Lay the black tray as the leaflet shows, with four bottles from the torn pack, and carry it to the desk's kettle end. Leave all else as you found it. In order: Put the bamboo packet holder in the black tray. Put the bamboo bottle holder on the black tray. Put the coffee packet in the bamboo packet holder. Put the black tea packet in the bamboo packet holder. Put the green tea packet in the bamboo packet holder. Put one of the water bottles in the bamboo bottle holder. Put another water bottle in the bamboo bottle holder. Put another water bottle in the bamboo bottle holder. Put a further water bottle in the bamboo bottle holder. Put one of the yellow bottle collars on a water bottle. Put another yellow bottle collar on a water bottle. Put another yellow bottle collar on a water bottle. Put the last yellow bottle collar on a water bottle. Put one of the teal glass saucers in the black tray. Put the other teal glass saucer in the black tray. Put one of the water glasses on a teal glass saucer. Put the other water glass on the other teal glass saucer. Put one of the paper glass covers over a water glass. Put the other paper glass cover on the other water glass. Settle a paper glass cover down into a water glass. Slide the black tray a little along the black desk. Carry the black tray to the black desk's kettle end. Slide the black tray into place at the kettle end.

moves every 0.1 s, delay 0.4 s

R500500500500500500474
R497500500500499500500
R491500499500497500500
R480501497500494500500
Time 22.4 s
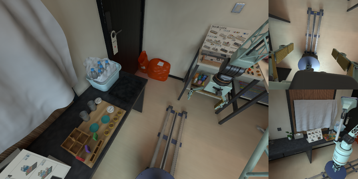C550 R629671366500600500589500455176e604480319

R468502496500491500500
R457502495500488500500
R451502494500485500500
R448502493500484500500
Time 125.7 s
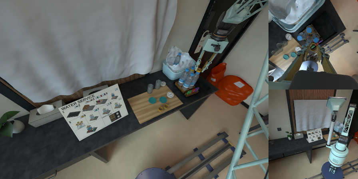C550 R638636431499600498593501463037e600495336

hold
hold
hold
R500504501
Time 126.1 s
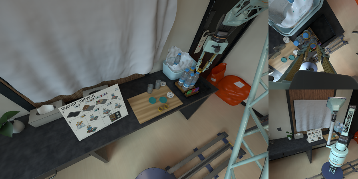C550 R640640433500600499593500463037e601498338

R500509501
R500517501
R500520500
R500517500
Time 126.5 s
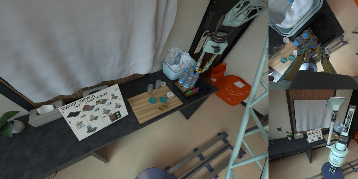C550 R640641433500600500593500463037e601498338

R500510500501500500510
R500504500
hold
hold
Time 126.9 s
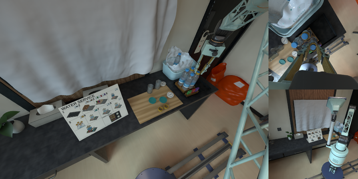C550 R640648433500600499593500463037e602501341

hold
hold
R500494500
R499487499
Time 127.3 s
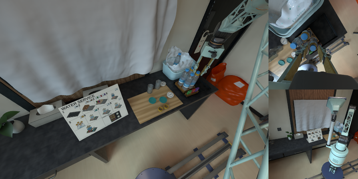C550 R640649433500600500593500463047e602501341

R494475495
R487470490499500500505
R475479479
R464496471
R458508466
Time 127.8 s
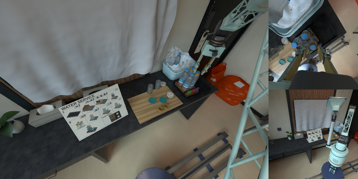C550 R639644432500600501593500463047e601498338

R458511466
R459515467
R459517467
R460520467499500501500
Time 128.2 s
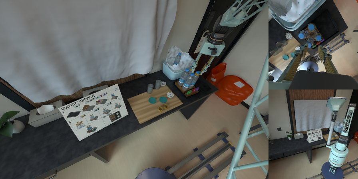C550 R626640421501600501593500462052e593487331

R461522468
R462525469
R463527470
R464529470
